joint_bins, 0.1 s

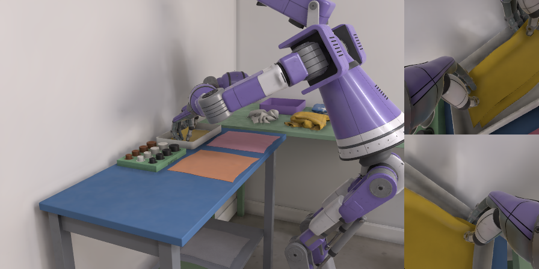R joints 91 21 -68 64 40 -58 38, 687 -94 30, 0 0 -100, 99 11 0, 16, tips 15 31 124, 21 63 125, 4 61 124, -13 63 121. L joints 88 29 -74 90 31 -72 64, 605 83 30, 0 0 -100, -100 -3 0, 15, tips 15 -32 124, 21 -62 125, 4 -62 126, -12 -62 122. Torso joints 411. Base. Camera -249 1374 484, 49 -83 -27, -86 -50 -2

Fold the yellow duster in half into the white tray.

129 129 129 131 129 125 128 46 128 128 128 128 128 128 128 128 128 128 128 128 129 128 129 130 129 126 128 39 128 128 128 128 128 128 128 128 128 128 128 128 128 128 128 128
